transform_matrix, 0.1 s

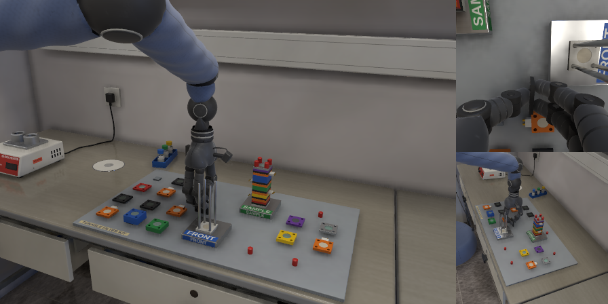R 677 -500 64, -1 0 -100, -94 -33 1, 2, tips 0 -13 177, 15 11 179, -15 12 178. Base. Camera 77 -1228 552, 65 68 -34, 73 -68 2
matrix: 0.331 -0.944 -0.005 0.677 -0.944 -0.331 -0.001 -0.500 0.000 0.005 -1.000 0.064; gripper: 0.002; thumb: 0.000 -0.013 0.177; index: 0.015 0.011 0.179; middle: -0.015 0.012 0.178
base: 0.000 0.000 0.000

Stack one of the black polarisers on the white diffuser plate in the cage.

matrix: 0.347 -0.938 -0.006 0.682 -0.938 -0.347 0.000 -0.479 -0.002 0.006 -1.000 0.075; gripper: 0.000; thumb: 0.000 -0.008 0.175; index: 0.015 0.007 0.177; middle: -0.015 0.008 0.177
